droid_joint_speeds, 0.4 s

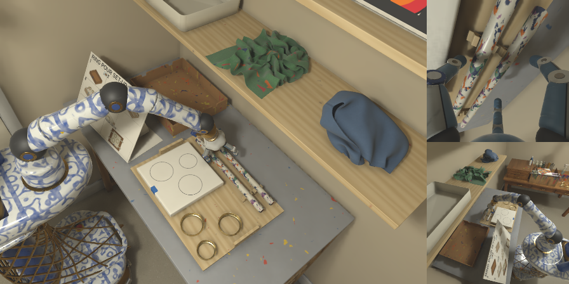R joints 24 55 -4 70 23 35 -41, 686 -262 67, 41 -2 -91, 91 -3 41, 120, tips 0 -68 146, 59 34 146, -59 34 146. Torso joints 581. Base. Camera 54 -862 1185, 44 45 -78, 78 -62 8

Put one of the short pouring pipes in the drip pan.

[0.02, -0.05, 0.02, 0.09, 0.01, -0.04, -0.03, 0.15, 0.000, 0.000, 0.000, 0.000, 0.000, 0.000, 0.000, 0.000, 0.000, 0.000, 0.000, 0.000, 0.000]
